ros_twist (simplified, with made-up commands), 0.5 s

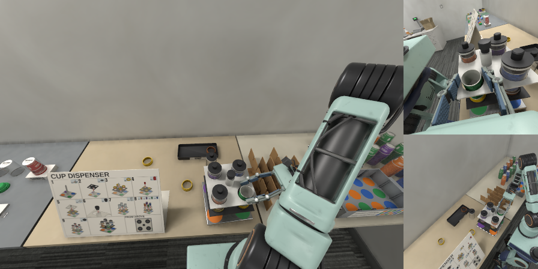R 278 -69 192, -7 90 -44, 100 8 0, 62. Base. Camera 2 130 774, 72 -4 -69, -6 -100 0

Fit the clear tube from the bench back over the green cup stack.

twist: {linear: {x: 0.003, y: -0.024, z: 0.036}, angular: {x: 0.00, y: 0.00, z: 0.00}}
gripper: {position: 0.068}
cmd_vel: {linear: {x: 0.000, y: 0.000}, angular: {z: 0.000}}
